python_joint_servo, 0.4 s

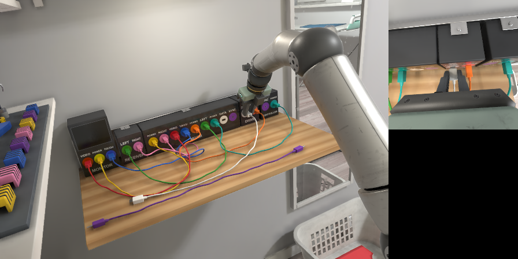R joints 18 36 -19 76 26 43 -27, 659 -335 66, 47 -16 -87, -33 -94 -1, 19. Torso joints 460. Base. Camera -17 473 482, 72 -57 -40, -66 -73 -15
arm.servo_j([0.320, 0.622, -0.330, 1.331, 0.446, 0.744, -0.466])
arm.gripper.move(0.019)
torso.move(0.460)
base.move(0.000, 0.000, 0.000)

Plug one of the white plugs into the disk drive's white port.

arm.servo_j([0.323, 0.646, -0.327, 1.295, 0.451, 0.739, -0.461])
arm.gripper.move(0.000)
